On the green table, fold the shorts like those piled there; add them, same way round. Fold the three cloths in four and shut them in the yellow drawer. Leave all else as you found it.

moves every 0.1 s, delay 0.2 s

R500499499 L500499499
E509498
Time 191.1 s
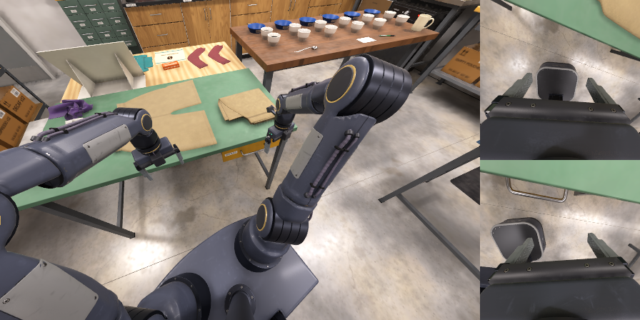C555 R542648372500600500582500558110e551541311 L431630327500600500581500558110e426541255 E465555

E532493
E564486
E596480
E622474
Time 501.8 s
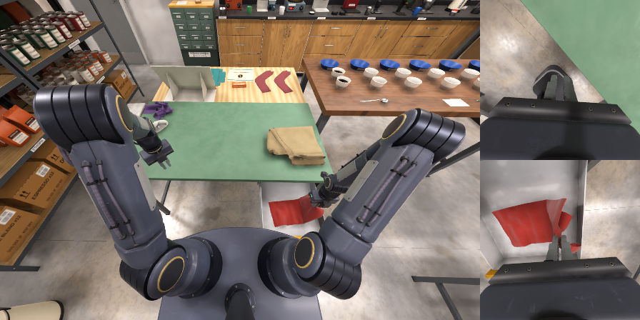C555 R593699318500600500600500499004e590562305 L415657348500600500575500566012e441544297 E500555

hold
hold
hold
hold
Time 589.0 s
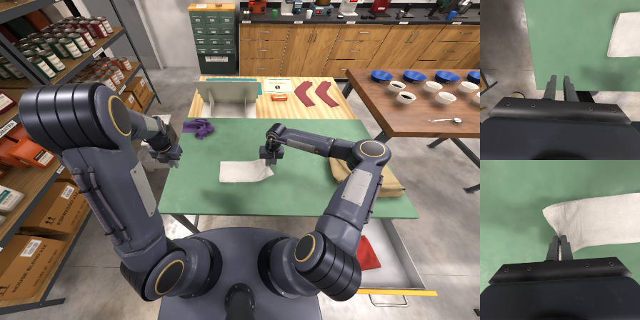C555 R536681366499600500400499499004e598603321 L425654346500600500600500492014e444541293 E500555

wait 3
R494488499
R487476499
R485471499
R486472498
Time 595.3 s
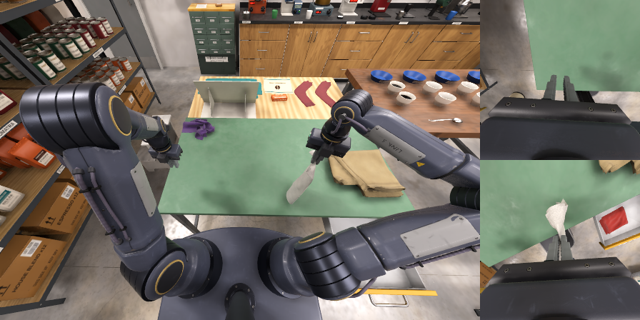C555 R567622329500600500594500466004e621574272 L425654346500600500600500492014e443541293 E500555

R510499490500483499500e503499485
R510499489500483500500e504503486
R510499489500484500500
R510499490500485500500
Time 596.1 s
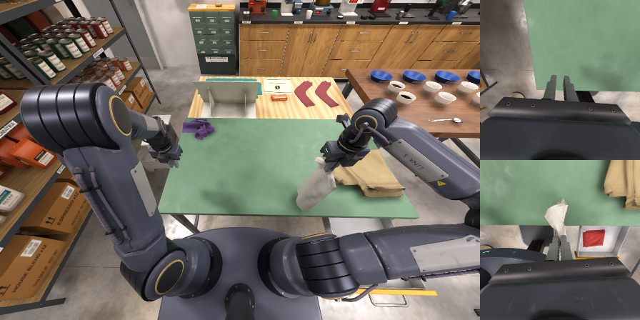C555 R576622322500600500600500509004e625579264 L425654347500600500600500492014e443541293 E500555

R500499499
hold
hold
hold
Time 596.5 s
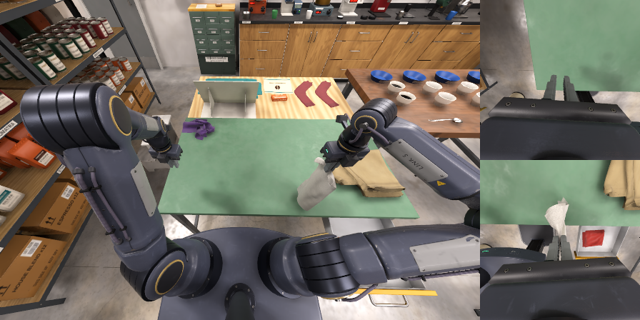C555 R576622322500600500600500509004e626579264 L425655347500600500600500492014e443541293 E500555

B499498500
B495492500
B491483500
B486474500
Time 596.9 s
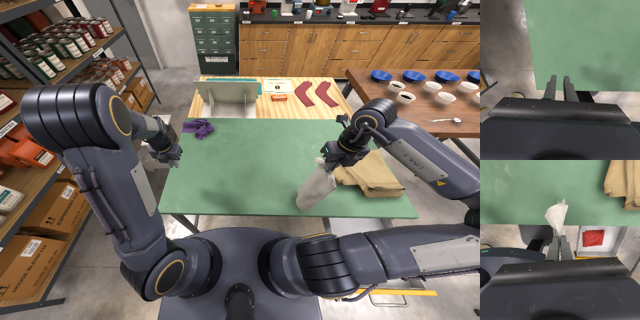C555 R576622322500600500600500509004e627579263 L426655346500600500600500492014e445541293 E500555

B481466500
B476460500
B473454500
B471450501
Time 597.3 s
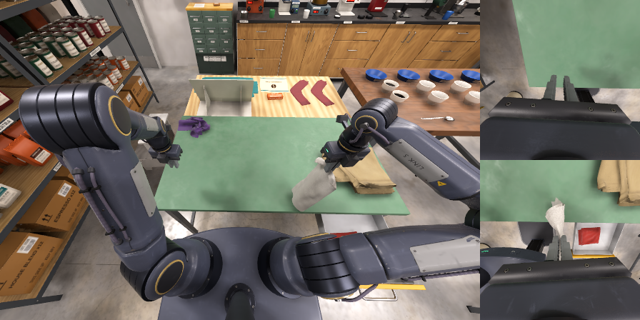C555 R576622322500600500600500509004e626579263 L426655346500600500600500492014e444541293 E500555

B470446501
B468442500
B467442500
B466442500
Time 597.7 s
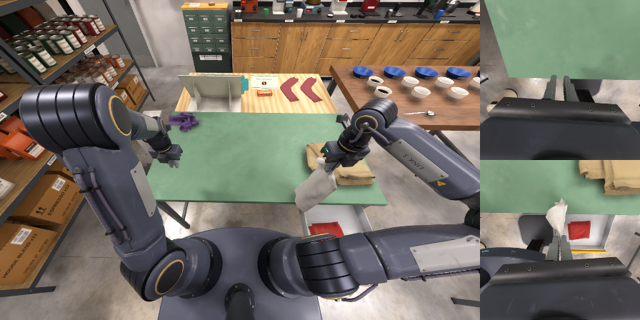C555 R576622322500600500600500509004e626579264 L426655346500600500600500492014e444541293 E500555

B468445500
B470447500
B473452501
B475457501
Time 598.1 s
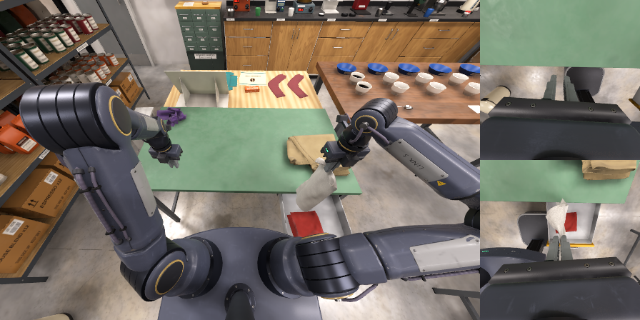C555 R576622322500600500600500509004e625579264 L425654347499600500600501492014e443541294 E500555

B479463500
B483470500
B488479500
B493487500
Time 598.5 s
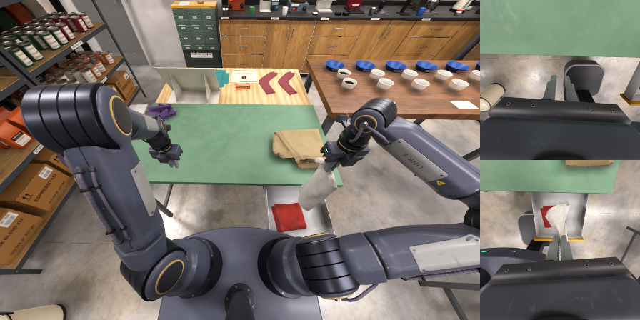C555 R576622323500600500600500509004e625579264 L425654347499600500600501492014e443541294 E500555

hold
hold
hold
hold
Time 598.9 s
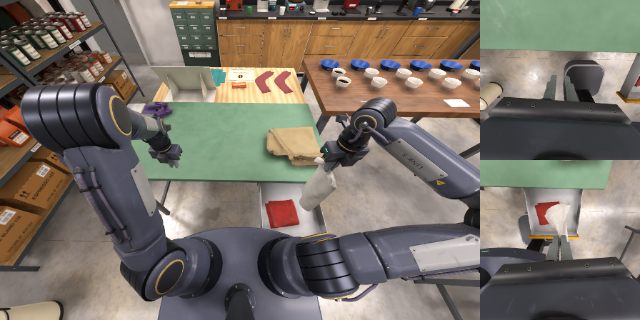C555 R575622322500600500600500509004e625579264 L425654347499600500600501492014e443541294 E500555

hold
hold
hold
hold
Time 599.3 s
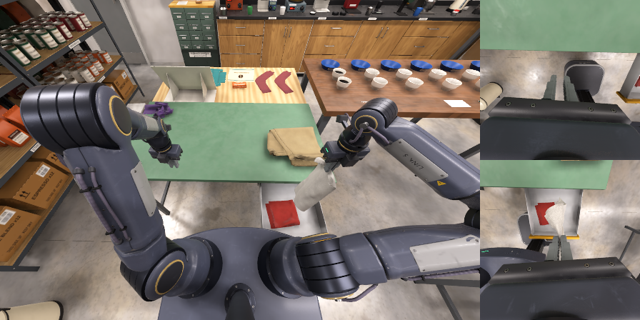C555 R576622322500600500600500509004e626579264 L425654347500600500600500492014e443541293 E500555

hold
hold
hold
hold
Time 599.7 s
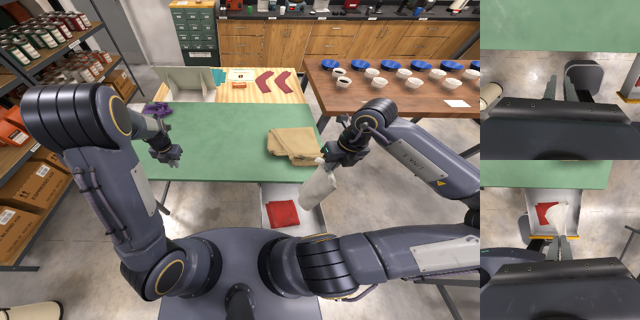C555 R576622322500600500600500509004e626579264 L425655347500600500600500492014e443541293 E500555

hold
hold
hold
hold
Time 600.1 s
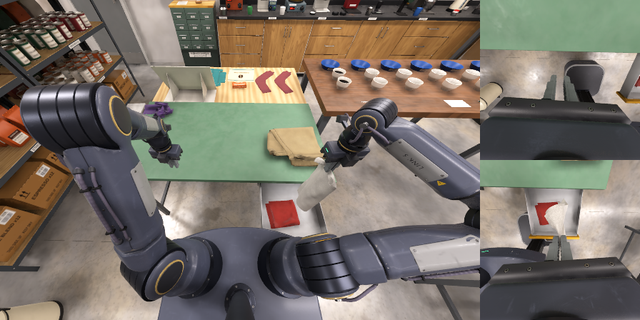C555 R576622322500600500600500509004e626579264 L425655347500600500600500492014e443541293 E500555

hold
hold
hold
hold
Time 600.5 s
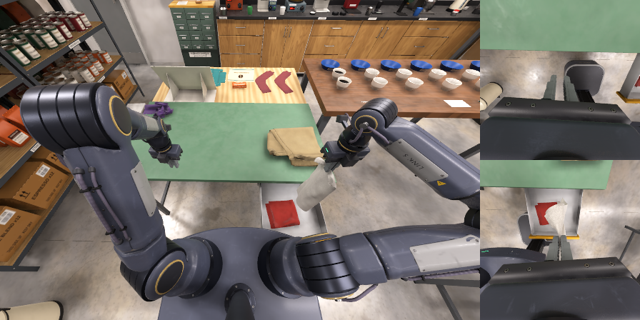C555 R576622322500600500600500509004e626579264 L425655347500600500600500492014e443541293 E500555

hold
hold
hold
hold
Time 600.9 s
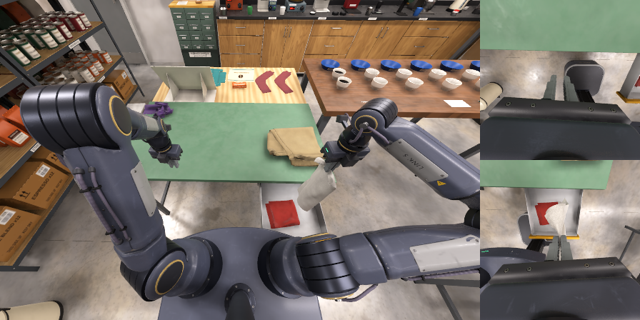C555 R576622322500600500600500509004e626579264 L425655347500600500600500492014e443541293 E500555

hold
hold
hold
hold
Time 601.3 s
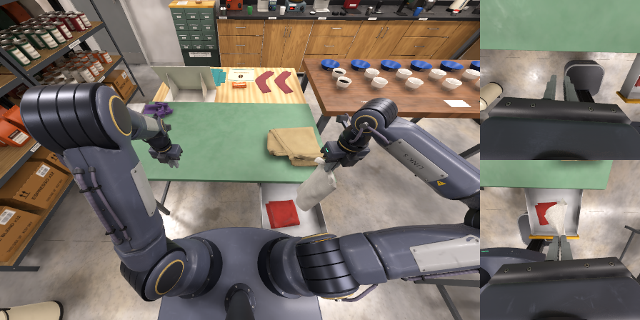C555 R576622322500600500600500509004e626579264 L425655347500600500600500492014e443541293 E500555

hold
hold
hold
hold
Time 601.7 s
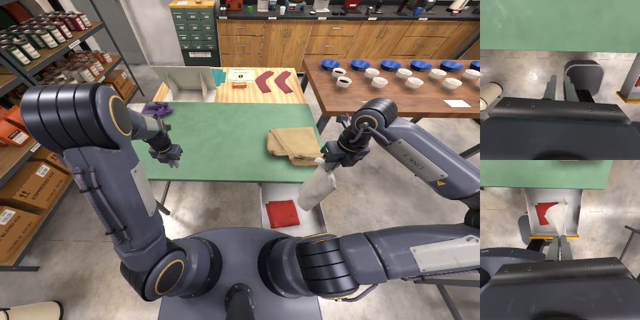C555 R576622322500600500600500509004e626579264 L425655347500600500600500492014e443541293 E500555

hold
hold
hold
hold
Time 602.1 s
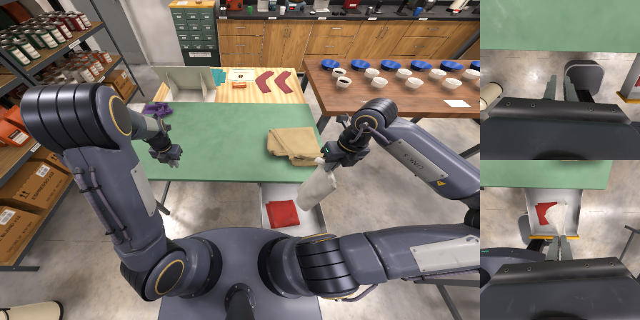C555 R576622322500600500600500509004e626579264 L425655347500600500600500492014e443541293 E500555

R503515497
R506531495
R507537494500499500500
R507536494
R507535494
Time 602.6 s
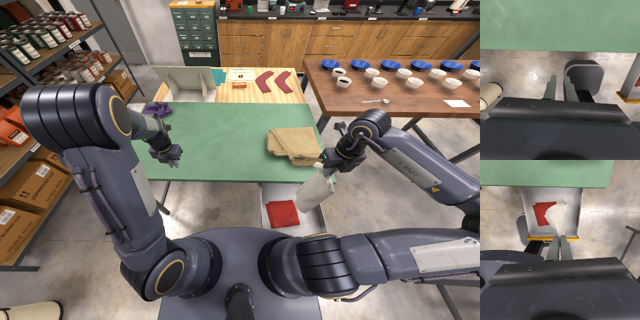C555 R578633321500600500600500510004e628585262 L425654347500600500600500492014e443541293 E500555

R506534495501499500500
R502529496
R497524497
R493518497
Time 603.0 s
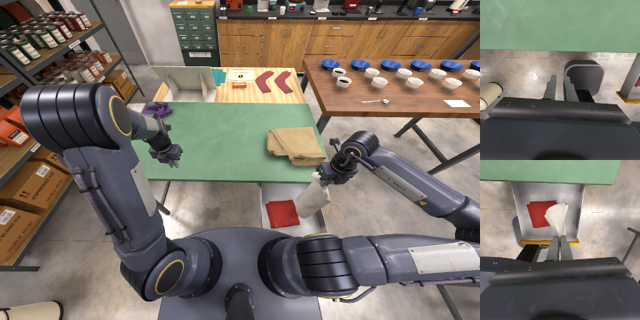C555 R581648319500600500599500510004e631593259 L425654347500600500600500492014e443541293 E500555

R491515498
R490513498
R488513498
R487512498e500508513
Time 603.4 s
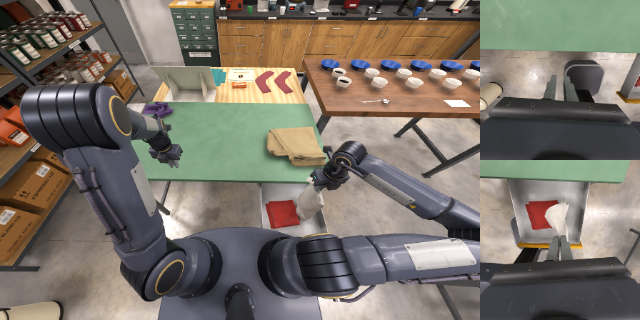C555 R578655319500600500599500510004e631595261 L425655347500600500600500492014e443541293 E500555

R485511498e500508514
R484511498e499507515
R484512497
R484512497
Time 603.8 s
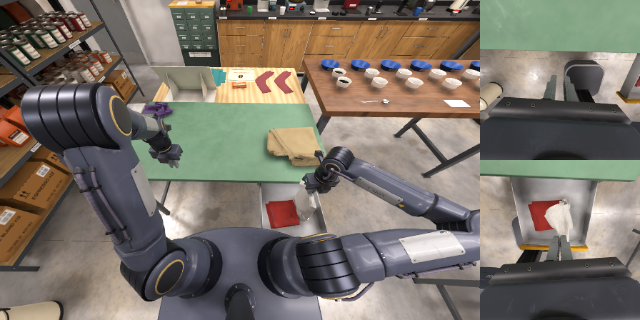C555 R572661318500600500599500510004e631598266 L425655347500600500600500492014e443541293 E500555

R484511498
R484511498
R485511497
R484511497
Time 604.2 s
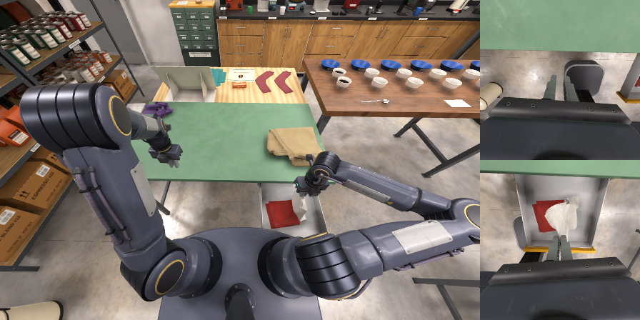C555 R565666317500600500599500510004e630600273 L425654347500600500600500492014e443541293 E500555

R484511498e497511518
R484511498e494513520
R484511498
R484511497
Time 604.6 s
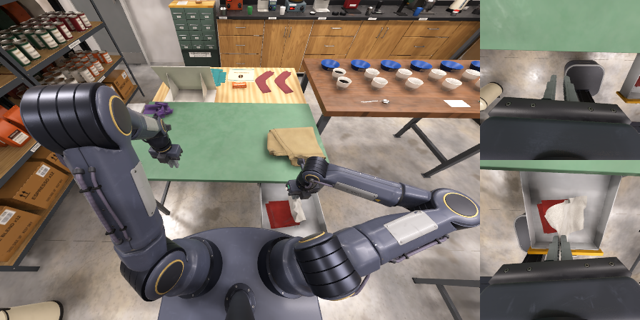C555 R559672317500600500599500510004e629604281 L425655347500600500600500492014e443541293 E500555

R484511497
R485511498
R485511498e493512517
R484511497e491515518
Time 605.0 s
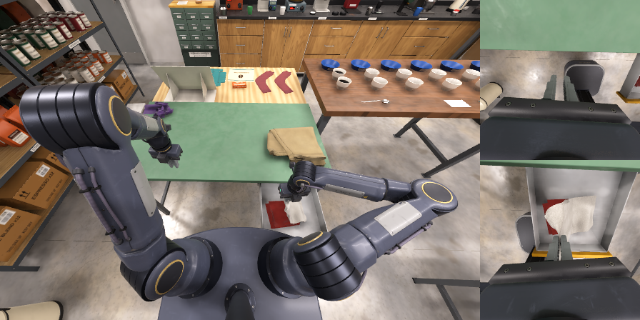C555 R552677316500600500599500510004e625608290 L425654346500600500600500492014e443541293 E500555

R483512497
R484511498
R485510498
R484511497
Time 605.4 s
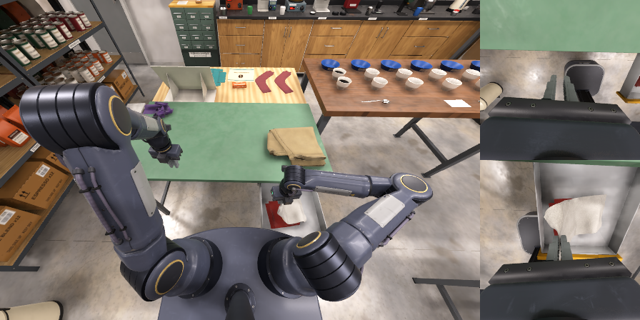C555 R545683315501600500599499510004e621614298 L425654346500600500600500492014e443541293 E500555

R484512498e488515516
R484512498e488516515
R485511497e487514514
R485511497
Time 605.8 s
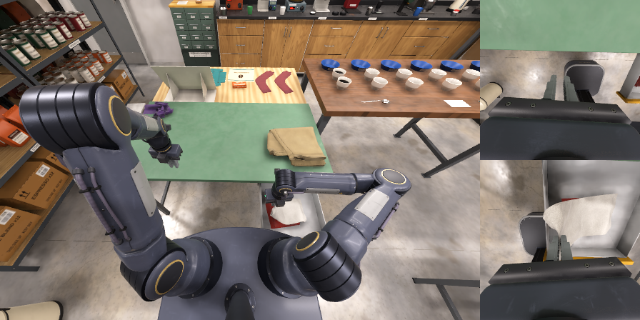C555 R538688314501600500599500510004e616619305 L425654346500600500600500492014e444541293 E500555

R485510498
R491506498
hold
R500499499
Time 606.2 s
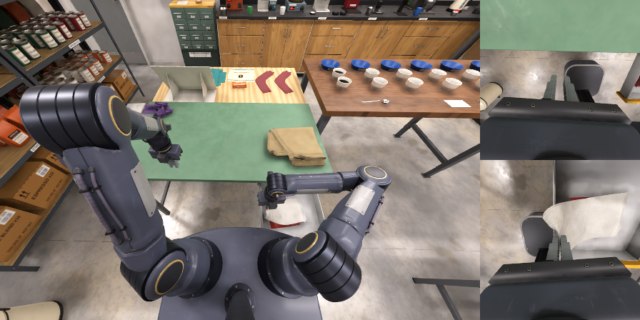C555 R532693313501600500599499510004e610624312 L425654346500600500600500492014e444541293 E500555

hold
hold
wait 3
R497496499
R495493499
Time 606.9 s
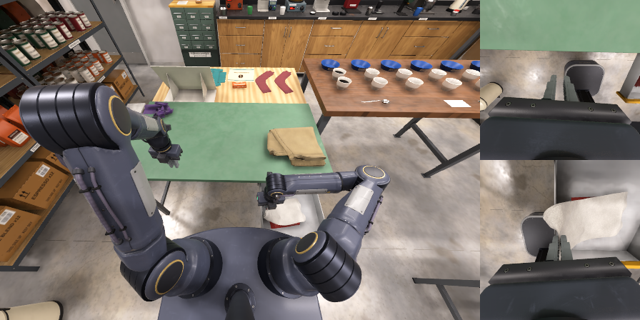C555 R532693313501600500599499510004e609625312 L425654346500600500600500492014e444541293 E500555

R494492498
R494492498500500501500
R493492498e497502503
R494492499
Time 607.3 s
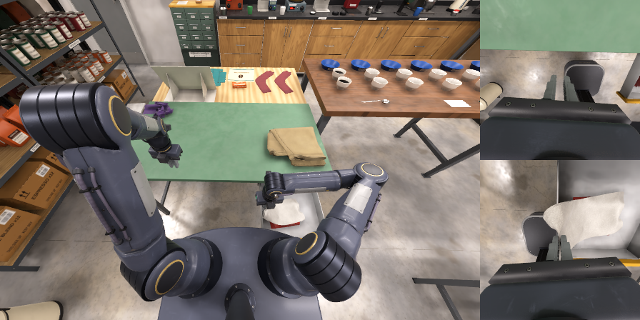C555 R530690313501600500599499510004e608623314 L425654346500600500600500492014e444541293 E500555

R494492499
R494492498
R493492498
R494493498
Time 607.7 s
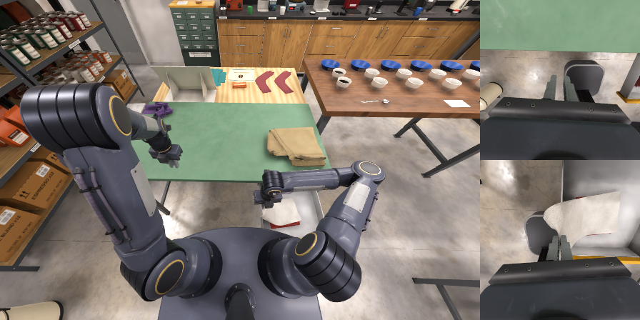C555 R527687313500600500599500510004e605623316 L425655346500600500600500492014e444541293 E500555

hold
R499498499
hold
hold
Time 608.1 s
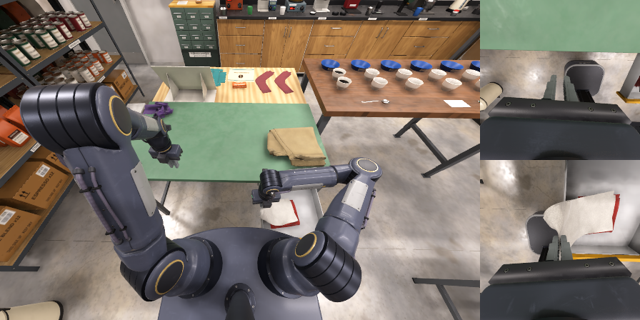C555 R525685312500600500599500510004e603622318 L425655346500600500600500492014e444541293 E500555

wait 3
R500501499501499500500
R501507498501498500500
R502513497500498500500
R503516497500498500500e503512496
R504515498500497500500e504511495
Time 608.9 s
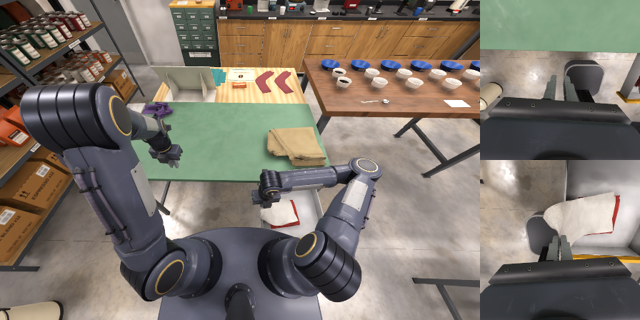C555 R526686312500600501599500512004e603622318 L425655346500600500600500492014e444541293 E500555

R508510499500497500500e508505492
R514506500501497500500e514500487
R517504500
R517504501500498500500
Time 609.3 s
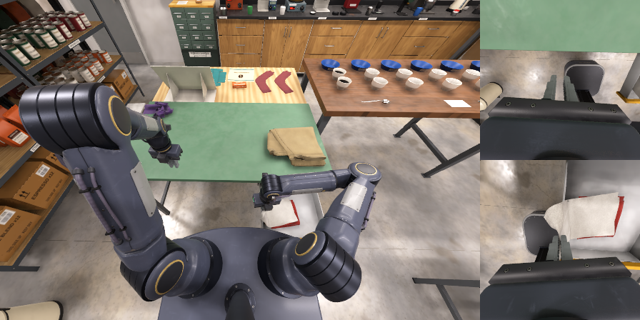C555 R528692312500600500599500515004e606626315 L425654346500600500600500492014e444541293 E500555

R516504502500497500500
R517504502
R516505502500499500500e513499484
R516505502e511501484
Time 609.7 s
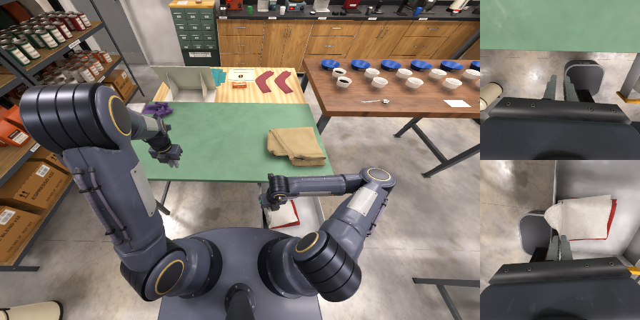C555 R536695313499600501598501519004e614623307 L425654346500600500600500492014e443541293 E500555

R515505502e510500485
R516506503
R516506503
R516506502
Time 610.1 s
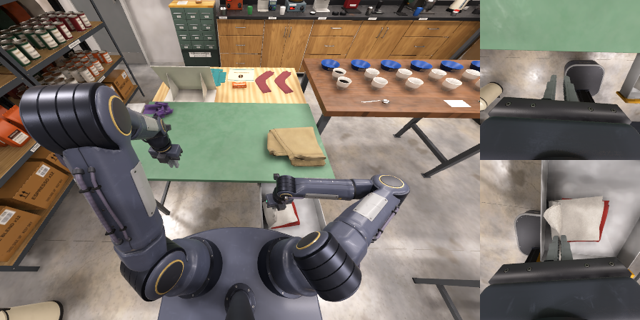C555 R542697314499600500598501519004e618623301 L425654346500600500600500492014e443541293 E500555

R515507502
R514508502e507501487
R513510502e506504488
R511512502e503504492
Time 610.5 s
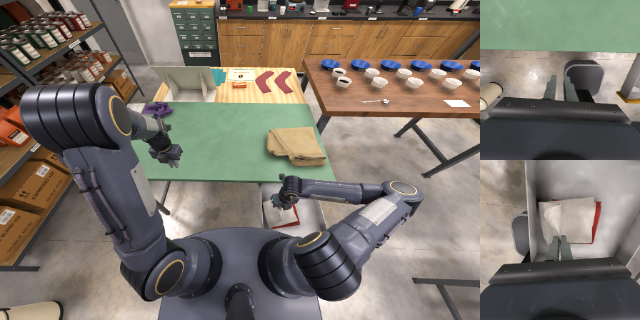C555 R549700315499600500598501519004e623622295 L425655346500600500600500492014e443541293 E500555

R510512501500499499500e504504493
R511512502
R511512502
R511512501
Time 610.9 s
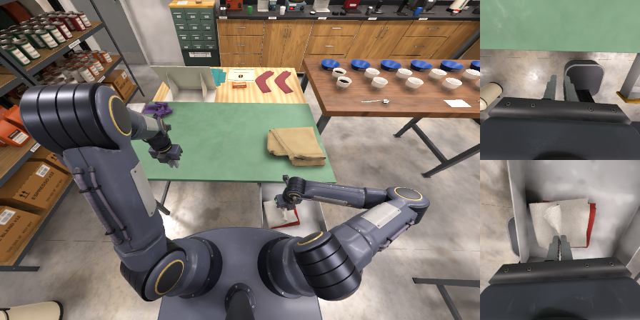C555 R555705317500600500598500520004e625623291 L425654346500600500600500492014e443541293 E500555

R511512501
R510512501e503506492
R509513502e503508492
R508514502
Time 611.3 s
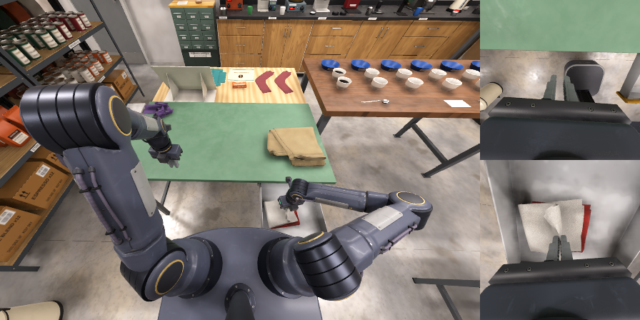C555 R560711318500600500598500520004e626624287 L425654346500600500600500492014e443541293 E500555

R508514501
R507514501
R505508500
hold
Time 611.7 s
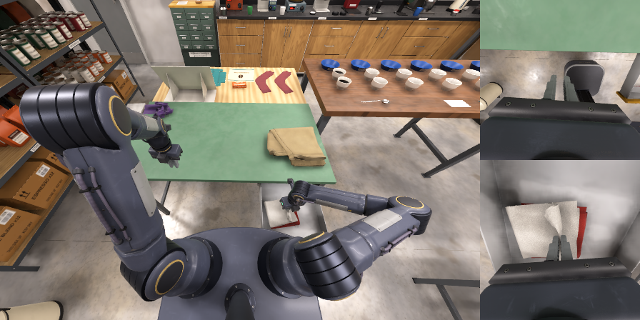C555 R564718319500600500598500520004e627627285 L425654346500600500600500492014e443541293 E500555

hold
hold
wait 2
R500501500
R500504500
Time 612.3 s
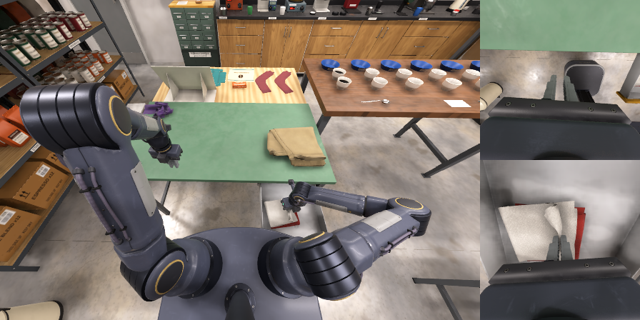C555 R565720319500600500598500520004e627628284 L425654346500600500600500492014e443541293 E500555

R500505499
R500505499500501500500e500506498
R501505499e499507498
R501505500e499504500
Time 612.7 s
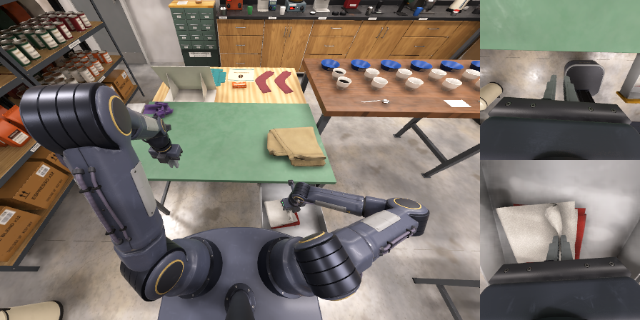C555 R565722319500600500598500519004e627630284 L425654346500600500600500492014e443541293 E500555

R500504500e499504500
R500504500
hold
R500501499
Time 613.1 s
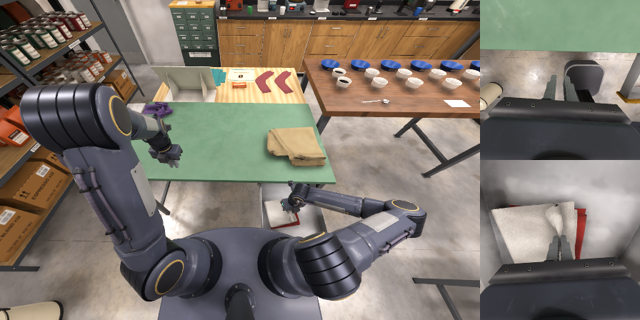C555 R566724319500600500598500519004e627632284 L425655346500600500600500492014e443541293 E500555

hold
hold
R500499499499499500514
hold
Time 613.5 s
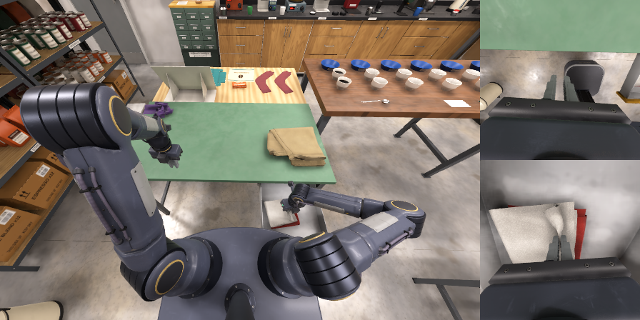C555 R566725319500600500598500519004e627632284 L425655346500600500600500492014e443541293 E500555

R500499500500500499500
hold
hold
R501500499
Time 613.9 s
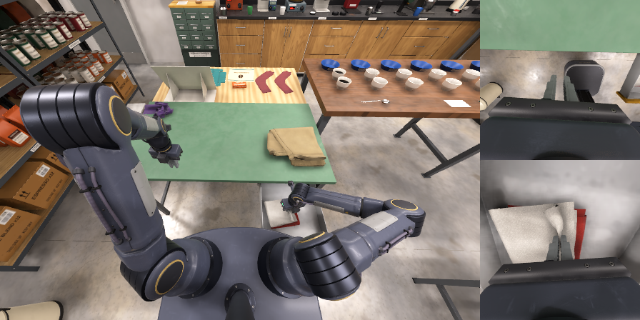C555 R566725319500600500598500519009e626631284 L425655346500600500600500492014e443541293 E500555

R504499499
R507499500
R508499501
R508500501
